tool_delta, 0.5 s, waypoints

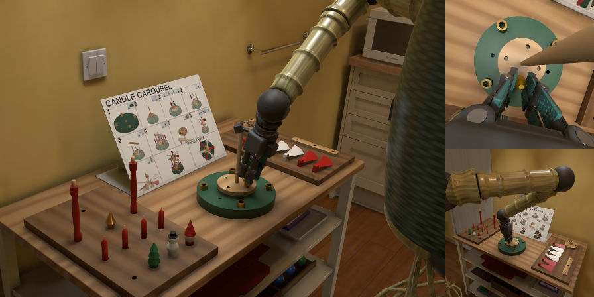R 115 650 1275, -18 96 20, 63 -4 77, 19. Base. Camera 752, 2 41 91, 100 -6 0

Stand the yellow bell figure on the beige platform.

R499499505500500500481 B500500500
